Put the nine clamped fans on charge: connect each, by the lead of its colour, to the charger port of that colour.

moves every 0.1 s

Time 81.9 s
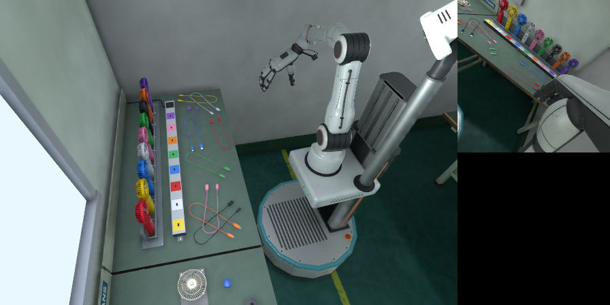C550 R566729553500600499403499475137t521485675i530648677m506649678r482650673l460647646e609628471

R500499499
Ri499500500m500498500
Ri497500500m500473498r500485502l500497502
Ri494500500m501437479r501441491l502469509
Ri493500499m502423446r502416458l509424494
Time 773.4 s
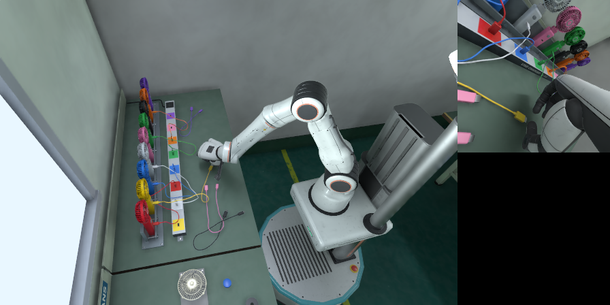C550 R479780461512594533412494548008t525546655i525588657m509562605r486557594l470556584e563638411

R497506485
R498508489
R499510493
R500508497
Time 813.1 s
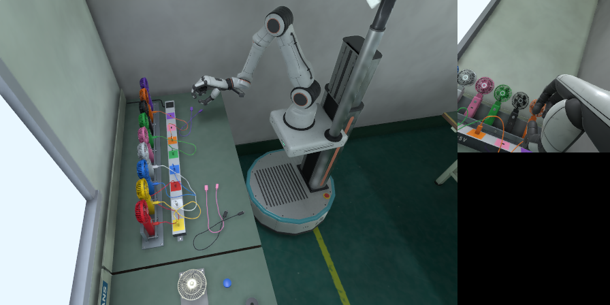C550 R455743540427557462440420494006t524547655i525586657m509562605r486557594l470556585e555640547

R499502504507483505500
R499503504508483505500
R499502504509484505500
R499502503509484505500
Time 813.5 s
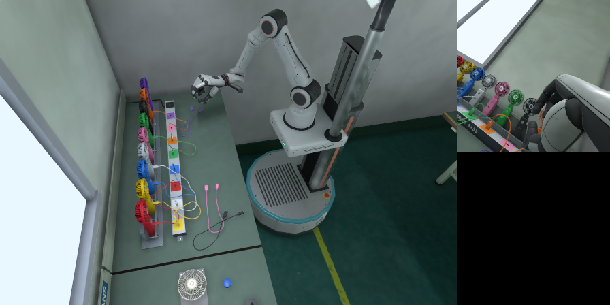C550 R455744541434557451451418470006t524547655i525586657m509562605r486557594l470556585e550645555

R499501503509485504500
R498501502509485504500
R499501502510484504500
R499501502510484504500
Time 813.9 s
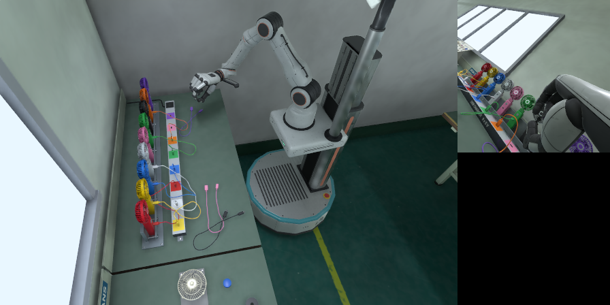C550 R454745542443561445467421448006t524547655i525586657m509562605r486557594l470556585e547650558

R499500501510485504500
R500501501511486503500
R500501501511485503500
R500500501511485503500
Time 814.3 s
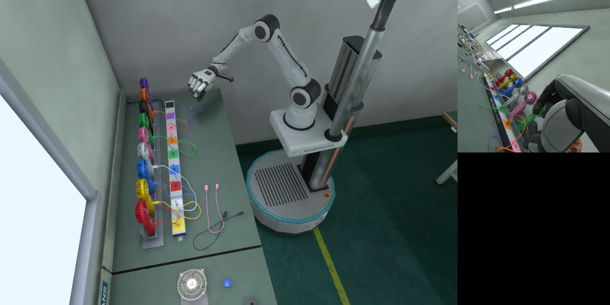C550 R454746543452567443486430430006t524547655i525586657m509562605r486557594l470556585e543653559

R499501501511485503500
R499500501512485502500
R499501501512486502500
R500500501512486502500
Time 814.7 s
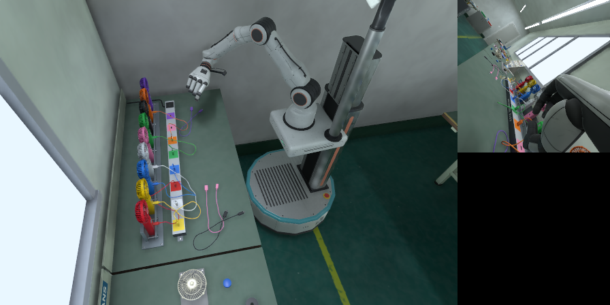C550 R454747543461574445504442419006t524547655i525586657m509562605r486557594l470556585e540656558

R500500500512486502500
R500500500512485501500
R500501500512485501500
R500501500512486501500
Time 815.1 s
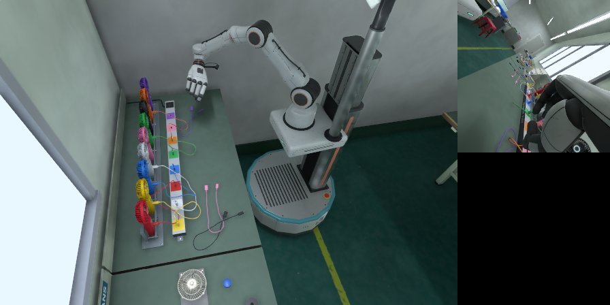C550 R454749544472583452527459413006t524547655i525586657m509562605r486557594l470556585e536658555

R500501500512486500500
R500501501513486499500
R500501500513486499500
R500500500512486500500
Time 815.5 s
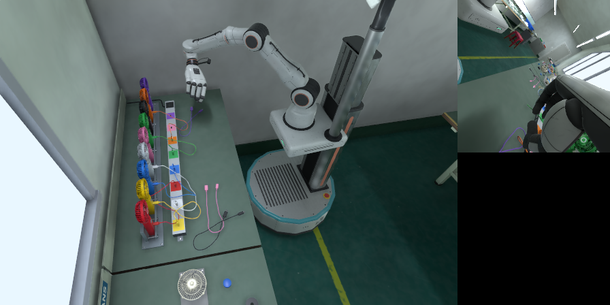C550 R454750545481591463546475415006t524547655i525586657m509562605r486557594l470556585e532660551

R500501500512486499500
R500501500513486498500
R501501500513486498500
R501501500513486498500
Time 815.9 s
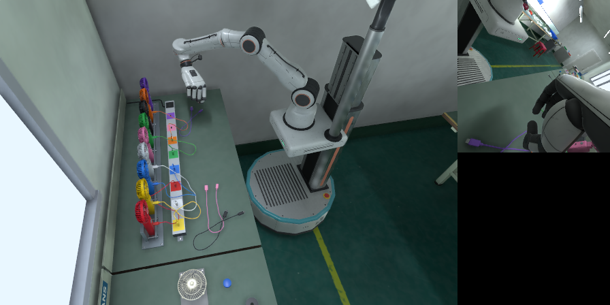C550 R455752546490597478564489424006t524547655i525586657m509562605r486557594l470556585e528662546

R500502501513486497500
R500503501513486497500
R500504502513487497500
R499508505513488496500
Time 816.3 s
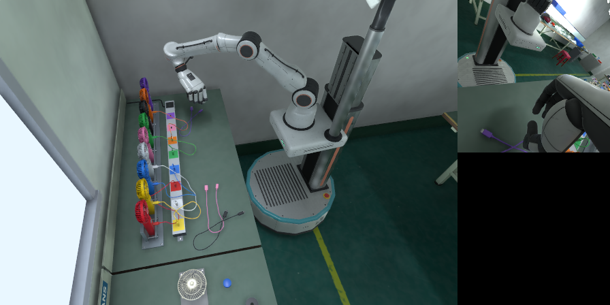C550 R455754548497600495578500438006t524547655i525586657m509562605r486557594l470556585e524664540

R498515510511491495500
R496528518506497496500
R495539524502502498500
R496541522500504499500
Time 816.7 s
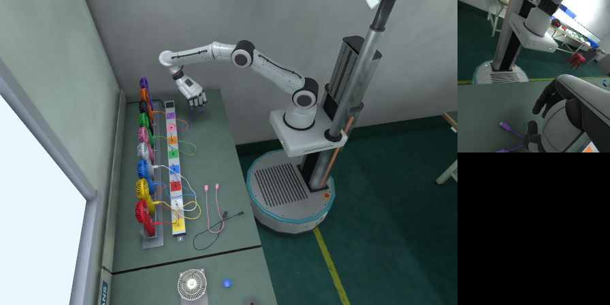C550 R453765556503600505582501443006t524547655i525586657m509562605r486557594l470556585e517676541

R497536517500503499500
R498528510500502500500
R499521505500501500500
R500511501
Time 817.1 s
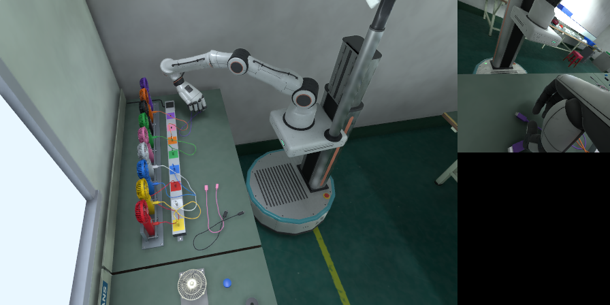C550 R452779561505600505580498441006t524547655i525586657m509562605r486557594l470556585e514687544

hold
R500498499500500501500
hold
hold
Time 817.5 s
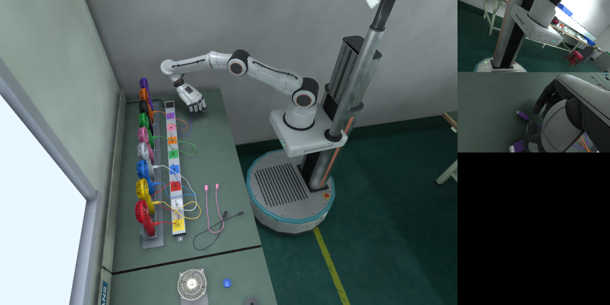C550 R452780561505600505580499441006t524547655i525586657m509562605r486557594l470556585e513688544

R505503501500501501500
R509508503501503502500
R509510503
R505510502
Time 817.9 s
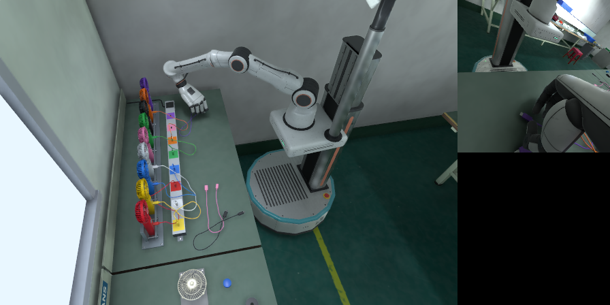C550 R454783562504600505579500438006t524547655i525586657m509562605r486557594l470556585e515685545

R502507501
R502504500
R505501496
R509500493
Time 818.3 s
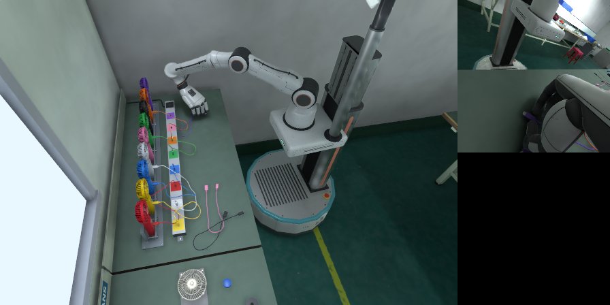C550 R455786562504600505579500438006t524547655i525586656m509562605r486557594l470556585e515684545

R507499494498500498500
R504500497496500495500
R502500500497500496500
R502500500
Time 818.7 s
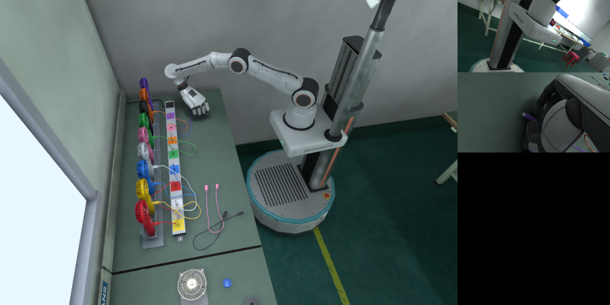C550 R457786560508600502579495439006t524547654i525586656m509562605r486557594l470556585e514687546

hold
hold
Rt500503500i500497500
Rt500505500i500495500
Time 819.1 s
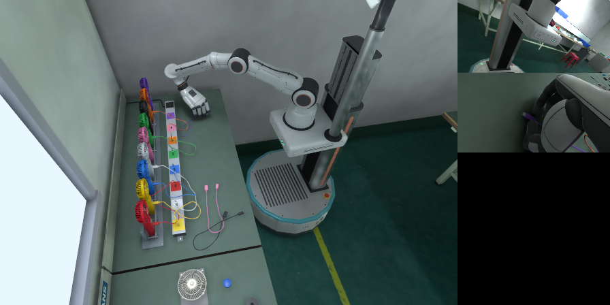C550 R457786560508600502579495439004t524548654i525585657m509562605r486557594l470556585e514687546

hold
Rt500503500i501495500
Rt500503500i501495500
Rt500499500i500499500
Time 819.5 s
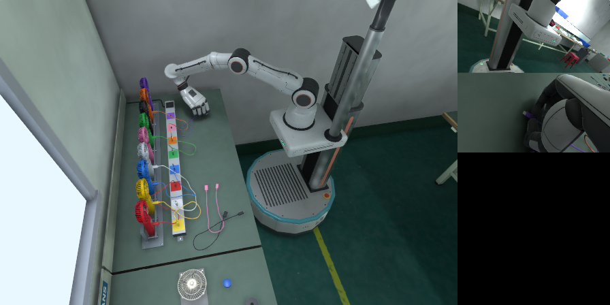C550 R457786560508600502579494439000t524551655i526581657m509562605r486557594l470556585e514687546

Rt500500499i500498498m500500497r500500497l501500497
Ri500499498m500499495r500500496
Rt501503499i501497499r500500496l501501496
Rm500500495r500500496l500501496
